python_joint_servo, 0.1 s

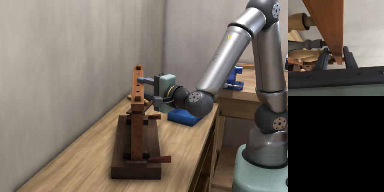R joints -28 10 29 128 -98 87 46, 456 207 226, 90 -43 -2, 2 0 100, 33. Torso joints 247. Base. Camera 134 1178 568, 29 -89 -34, -95 -31 2
arm.servo_j([-0.489, 0.182, 0.502, 2.229, -1.717, 1.520, 0.807])
arm.gripper.move(0.033)
torso.move(0.247)
base.move(0.000, 0.000, 0.000)

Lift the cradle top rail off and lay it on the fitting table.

arm.servo_j([-0.476, 0.157, 0.500, 2.252, -1.745, 1.467, 0.814])
